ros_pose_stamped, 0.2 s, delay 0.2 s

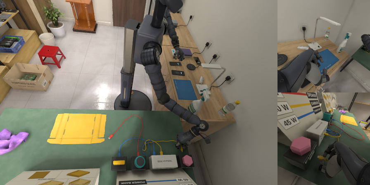R 442 -593 33, 13 -44 -89, -96 -29 1, 2, tips 19 34 107, 18 57 108, 7 45 62, -10 43 56, -22 42 50. L 327 179 160, -9 -76 -64, -99 11 0, 13, tips 18 -27 106, 17 -67 107, 6 -44 74, -10 -40 66, -21 -39 60. Base. Camera 86 -864 917, -3 59 -81, 96 23 13
right_pose: {position: {x: 0.4418, y: -0.5932, z: 0.0329}, orientation: {x: 0.781, y: -0.578, z: 0.188, w: 0.143}}
right_gripper: {position: 0.0023}
right_thumb: {thumb_x: 0.0190, thumb_y: 0.0335, thumb_z: 0.1067}
right_index: {index_x: 0.0184, index_y: 0.0569, index_z: 0.1084}
right_middle: {middle_x: 0.0067, middle_y: 0.0447, middle_z: 0.0622}
right_ring: {ring_x: -0.0101, ring_y: 0.0434, ring_z: 0.0556}
right_little: {little_x: -0.0221, little_y: 0.0421, little_z: 0.0503}
left_pose: {position: {x: 0.3273, y: 0.1795, z: 0.1601}, orientation: {x: 0.604, y: -0.675, z: 0.282, w: 0.316}}
left_gripper: {position: 0.0132}
left_thumb: {thumb_x: 0.0175, thumb_y: -0.0273, thumb_z: 0.1065}
left_index: {index_x: 0.0173, index_y: -0.0669, index_z: 0.1075}
left_middle: {middle_x: 0.0063, middle_y: -0.0439, middle_z: 0.0744}
left_ring: {ring_x: -0.0099, ring_y: -0.0403, ring_z: 0.0661}
left_little: {little_x: -0.0215, little_y: -0.0387, little_z: 0.0597}
base: {forward: 0.0000, left: 0.0000, turn_left: 0.000}

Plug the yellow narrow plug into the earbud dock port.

right_pose: {position: {x: 0.4420, y: -0.5933, z: 0.0330}, orientation: {x: 0.781, y: -0.579, z: 0.188, w: 0.143}}
right_gripper: {position: 0.0000}
right_thumb: {thumb_x: 0.0199, thumb_y: 0.0430, thumb_z: 0.1023}
right_index: {index_x: 0.0205, index_y: 0.0469, index_z: 0.1018}
right_middle: {middle_x: 0.0067, middle_y: 0.0448, middle_z: 0.0621}
right_ring: {ring_x: -0.0102, ring_y: 0.0439, ring_z: 0.0551}
right_little: {little_x: -0.0214, little_y: 0.0414, little_z: 0.0508}
left_pose: {position: {x: 0.3272, y: 0.1795, z: 0.1602}, orientation: {x: 0.604, y: -0.675, z: 0.283, w: 0.316}}
left_gripper: {position: 0.0131}
left_thumb: {thumb_x: 0.0175, thumb_y: -0.0270, thumb_z: 0.1064}
left_index: {index_x: 0.0172, index_y: -0.0667, index_z: 0.1075}
left_middle: {middle_x: 0.0063, middle_y: -0.0439, middle_z: 0.0746}
left_ring: {ring_x: -0.0100, ring_y: -0.0406, ring_z: 0.0654}
left_little: {little_x: -0.0211, little_y: -0.0387, little_z: 0.0591}
base: {forward: 0.0001, left: 0.0000, turn_left: 0.000}
